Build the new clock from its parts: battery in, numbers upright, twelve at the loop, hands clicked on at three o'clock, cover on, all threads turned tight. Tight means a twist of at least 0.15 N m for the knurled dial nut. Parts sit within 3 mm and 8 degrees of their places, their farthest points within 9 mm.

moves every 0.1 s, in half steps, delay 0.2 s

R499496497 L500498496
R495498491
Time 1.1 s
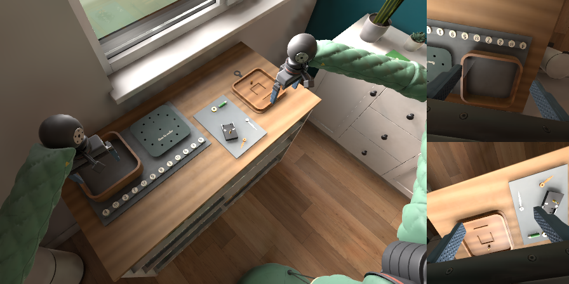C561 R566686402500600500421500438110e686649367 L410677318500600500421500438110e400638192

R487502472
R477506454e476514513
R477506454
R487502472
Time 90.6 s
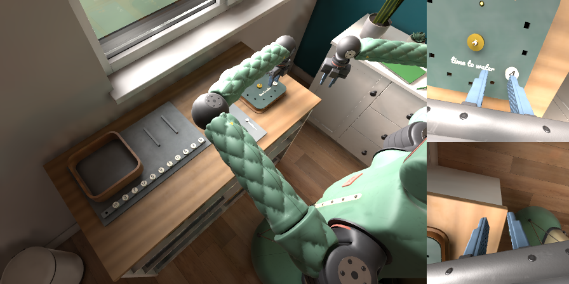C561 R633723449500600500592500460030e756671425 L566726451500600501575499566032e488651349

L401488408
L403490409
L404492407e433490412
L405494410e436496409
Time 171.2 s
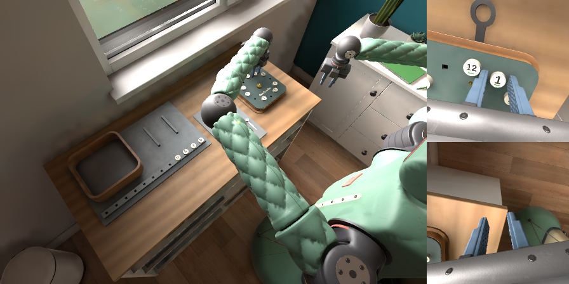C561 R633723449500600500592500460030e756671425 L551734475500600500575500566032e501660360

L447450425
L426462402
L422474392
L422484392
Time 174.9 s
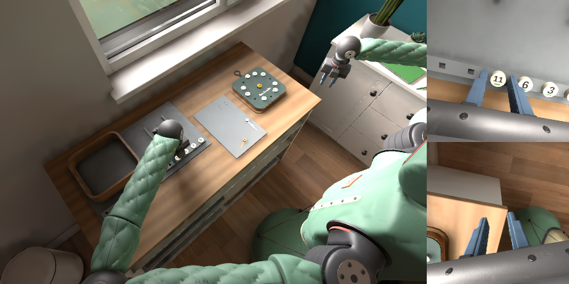C561 R633723449500600500592500460030e757672425 L460737355500600500574500567024e439657233

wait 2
L501478498
L506456505
L524444533e499474541
L547448566e497474582
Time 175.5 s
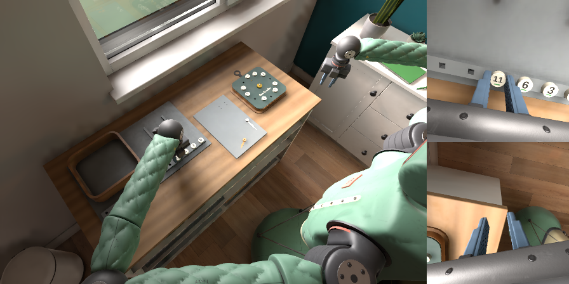C561 R633723449500600500592500460030e757672425 L460735356500600500574500567022e439656233

L564458591e499476612
L569472598e503486623
L572482601e509486625
L572486601
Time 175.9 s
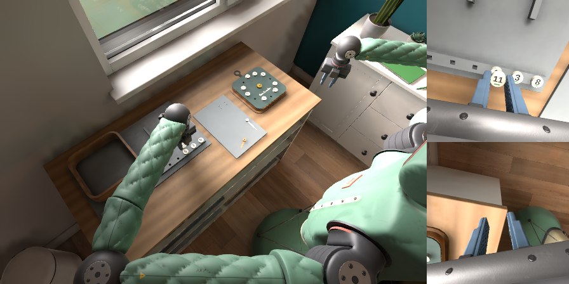C561 R633723449500600500592500460030e757672425 L471726370500600500574500567022e439650252

L574488602
L576490603
L572492601e530502626
L573494604e538498628
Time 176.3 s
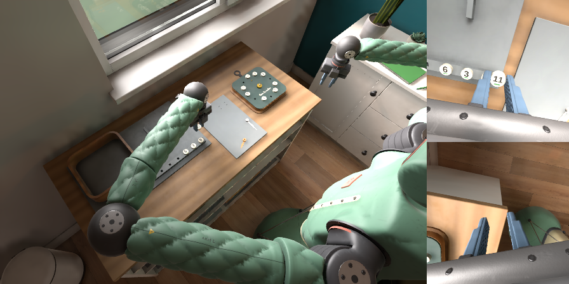C561 R633723449500600500592500460030e757672425 L486723391500600499574500567022e443648277

L571494603502502501500
L573496600
L572494601
L574498602
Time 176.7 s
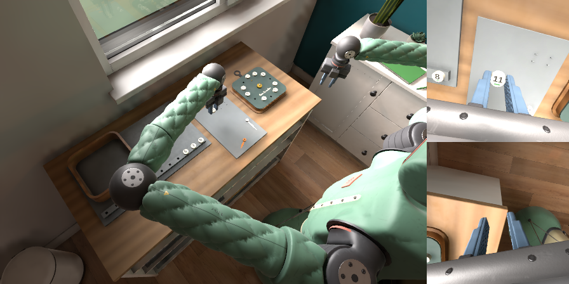C561 R633723449500600500592500460030e757672425 L501723413500600499574501567022e452648301

L574502602
L574502602e573514615
L571504603e579512611
L571508603
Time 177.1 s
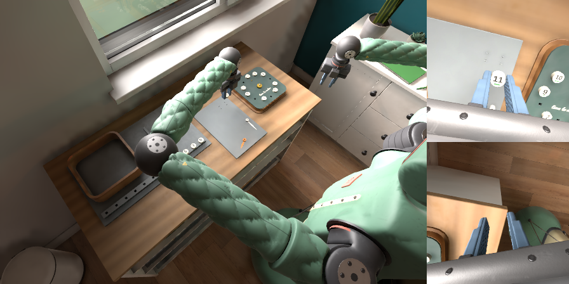C561 R633723449500600500592500460030e757672425 L516723434500600499574501567022e465650324

L568516595
L560522585
L543528559
L523528532
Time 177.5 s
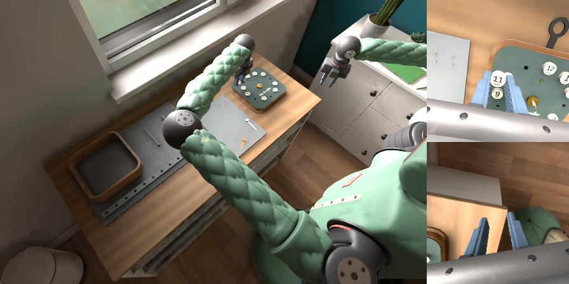C561 R633723449500600500592500460030e756671425 L531726455500600499574501567022e481653343

L507516510
hold
hold
hold
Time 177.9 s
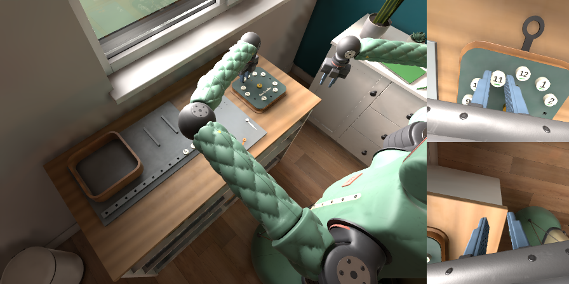C561 R632723449500600500592500460030e756671425 L536731462500600500574500567022e485656347

L499500497500502500500
L499504497
L499512497
L500520496
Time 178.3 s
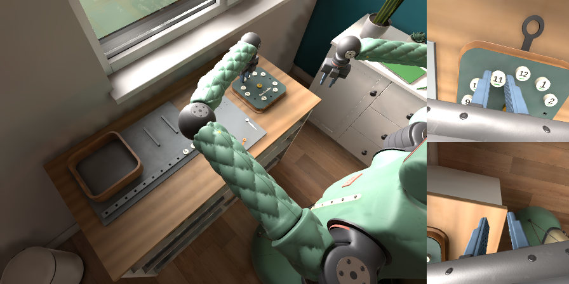C561 R633723449500600500592500460030e757671425 L536731462500600500575500566022e485656347

L500524496
L499522497
L499518497
L499512497
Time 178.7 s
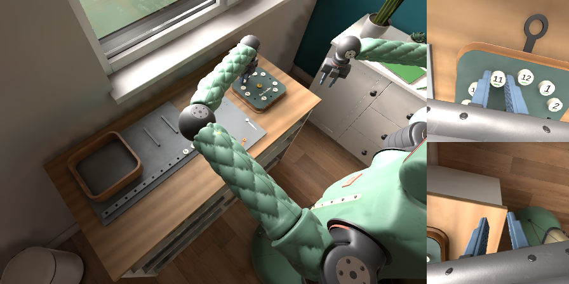C561 R633723448500600500592500460030e756671425 L536735462500600500575500566023e485659347

L499506497
L499500497
L499498497
hold
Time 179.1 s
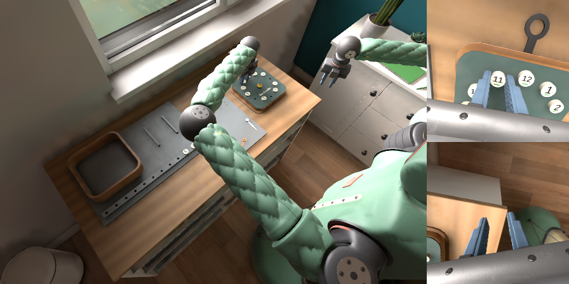C561 R633723449500600500592500460030e756671425 L536735462500600500575500566022e485659347

hold
L499498497500500500510
hold
hold
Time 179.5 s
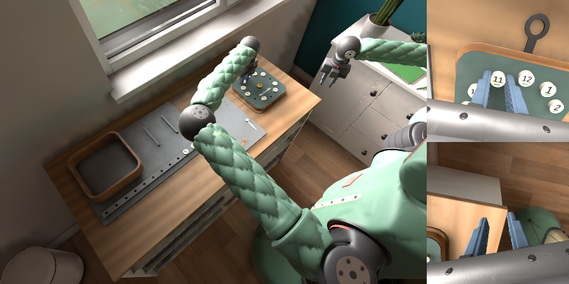C561 R633723449500600500592500460030e756671425 L536735462500600500575500566022e485659347

hold
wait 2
L500476496
L496456489
L476446460
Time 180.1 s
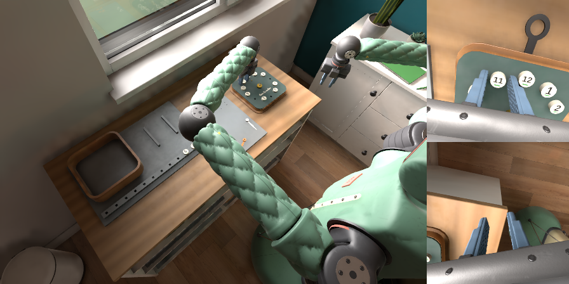C561 R633723449500600500592500460030e756671425 L536734462500600500575500566032e485658347

L453452425
L431462400
L429474392
L428486388
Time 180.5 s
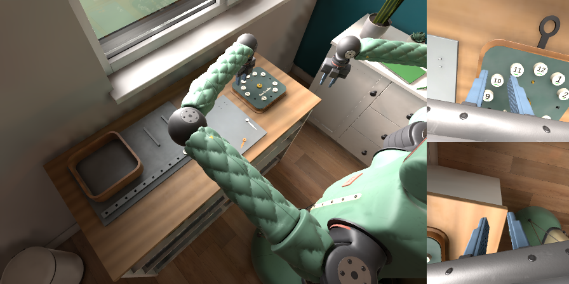C561 R633723448500600500592500460030e756671425 L527725450500600500575500566032e474652336

L427490387
L428494388e438494401
L427496387e443494399
L427498385e447500396
